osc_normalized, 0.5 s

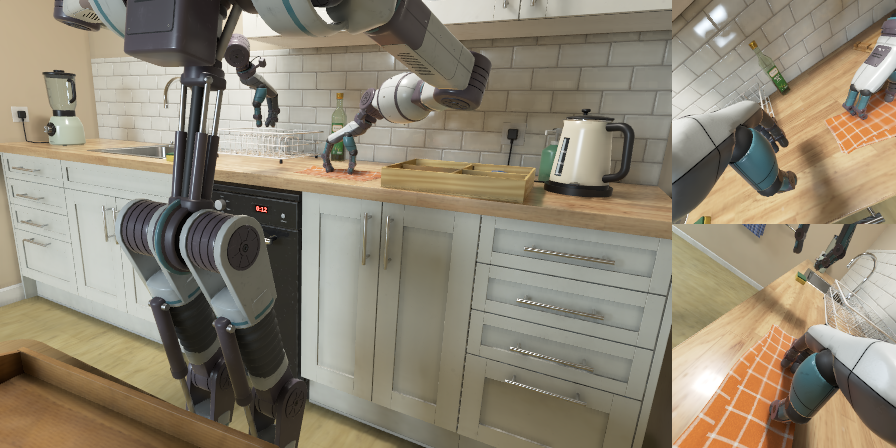R 706 97 932, -1 0 -100, 2 100 0, 62, tips 21 17 153, 30 99 155, 6 99 155. L 620 353 1083, 0 1 -100, -100 0 0, 45, tips 21 -25 153, 30 -91 155, 6 -90 154. Base. Camera -654 -606 1128, 86 45 -25, 47 -88 3

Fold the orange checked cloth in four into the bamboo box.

[0.003, 0.004, -0.034, 0.000, 0.000, 0.000, -0.05, 0.000, 0.000, 0.000, 0.000, 0.000, 0.000, 0.000, 0.000, 0.000, 0.000, 0.000, 0.000, 0.000, 0.000, 0.000, 0.24, 0.000, 0.000, 0.000, 0.000, 0.000, 0.000, 0.000, 0.000, 0.000, 0.000, 0.000, 0.000]
